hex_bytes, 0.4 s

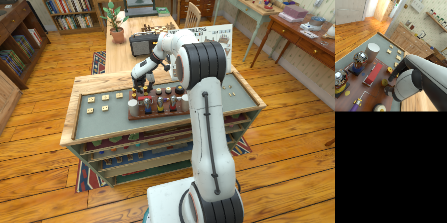R -132 610 652, 0 100 -1, -99 0 -14, 8, tips 21 44 177, 22 86 177, 9 62 105, -14 57 94, -30 56 85. Base. Camera 673, 0 77 63, 100 0 0

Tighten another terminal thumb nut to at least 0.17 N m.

8D679D8007FD7FB7A8E4C7FC7CC7FF7F585E8108008008008008008008008008008008007FD
